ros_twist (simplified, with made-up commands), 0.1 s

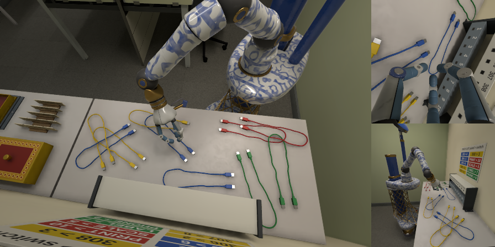R 589 -101 926, 29 57 -77, 76 35 54, 21, tips 0 -21 146, 15 9 145, -15 9 146. Base. Camera 742 92 1566, -32 -28 -90, -56 83 -5

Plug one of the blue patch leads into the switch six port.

twist: {linear: {x: 0.057, y: -0.023, z: -0.097}, angular: {x: 0.39, y: 0.34, z: -0.18}}
gripper: {position: 0.023}
thumb: {thumb_x: 0.000, thumb_y: 0.000, thumb_z: 0.000}
index: {index_x: 0.000, index_y: 0.000, index_z: 0.000}
middle: {middle_x: 0.000, middle_y: 0.000, middle_z: 0.000}
cmd_vel: {linear: {x: 0.000, y: 0.000}, angular: {z: 0.00}}
